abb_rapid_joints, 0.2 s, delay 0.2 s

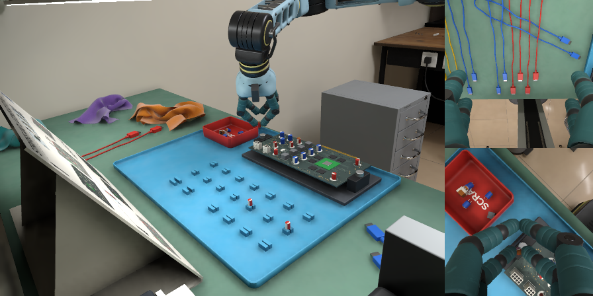R joints 82 73 -89 100 -102 107 70, 395 -444 90, -29 -30 -91, -73 69 1, 0, tips 19 -6 131, 19 7 131, -19 10 132, -19 -10 131. L joints 96 27 -72 87 -86 111 -29, 489 102 267, 0 0 -100, 0 -100 0, 112, tips 19 66 131, 19 -66 131, -19 -66 131, -19 66 131. Torso joints 655. Base. Camera 890 139 381, -50 -75 -43, -81 58 -9
T_ROB_R: MoveAbsJ [81.5,73.1,-89.1,100.0,-101.7,106.7,69.9], vmax, fine, tool0;
T_ROB_R: g_MoveTo 0.0;
T_ROB_R: Set_thumb [18.6,-6.2,130.8];
T_ROB_R: Set_index [18.6,7.5,130.8];
T_ROB_R: Set_middle [-18.6,10.3,131.5];
T_ROB_R: Set_ring [-18.6,-10.4,131.3];
T_ROB_L: MoveAbsJ [96.1,27.3,-72.5,86.6,-85.5,110.6,-29.1], vmax, fine, tool0;
T_ROB_L: g_MoveTo 111.7;
T_ROB_L: Set_thumb [18.6,66.1,131.0];
T_ROB_L: Set_index [18.6,-66.1,131.0];
T_ROB_L: Set_middle [-18.6,-66.1,131.0];
T_ROB_L: Set_ring [-18.6,66.1,131.0];
Set_torso [655.4];
Set_base [0.0,0.0,0.0];

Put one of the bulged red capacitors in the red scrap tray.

T_ROB_R: MoveAbsJ [79.6,79.0,-89.0,87.7,-106.8,100.5,52.0], vmax, fine, tool0;
T_ROB_R: Set_thumb [18.6,-5.4,130.1];
T_ROB_R: Set_index [18.6,5.9,130.0];
T_ROB_R: Set_middle [-18.6,6.2,130.2];
T_ROB_R: Set_ring [-18.6,-6.4,130.0];
Set_base [-0.1,0.1,0.0];
